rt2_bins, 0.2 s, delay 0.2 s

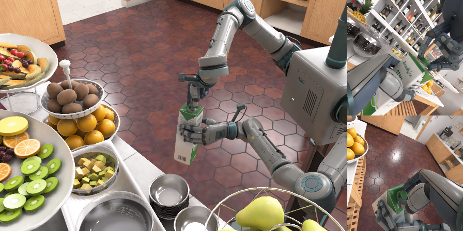R 516 -81 197, 13 6 -99, -16 -98 -8, 19, tips 15 29 121, 24 63 123, 7 64 122, -9 30 75, -17 31 67. L 527 -77 121, 66 -75 -6, -74 -65 -15, 61, tips 13 -10 123, 21 -88 123, 3 -85 123, -14 -84 120, -28 -92 103. Camera 824 726 833, -22 -75 -62, -96 29 0

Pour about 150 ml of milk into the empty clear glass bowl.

0 129 129 128 117 127 203 243 127 126 129 128 128 128 128 128 128 128 127 126 128 128 127 128 128 128 132 130 101 129 129 128 128 128 129 127 128 128 128 128 128 128 128 128 128
